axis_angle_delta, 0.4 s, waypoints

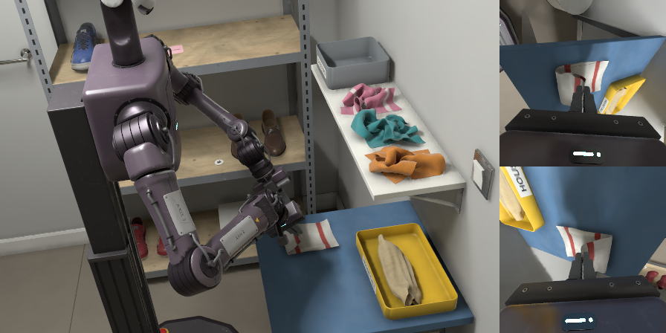R 425 -50 82, 45 34 -82, -88 0 -48, 3. L 420 57 81, 45 -35 -82, 88 0 48, 3. Base. Camera 240 -1318 1207, 4 82 -57, 99 -12 -9

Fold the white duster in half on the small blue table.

right position: 5.1 0.4 -1.0; rotation: 0.01 1.00 0.01 12.3; gripper: 0.1
left position: 4.1 0.5 -1.0; rotation: 0.03 1.00 -0.01 12.6; gripper: 0.0
base: 0.0 -0.1 0.0
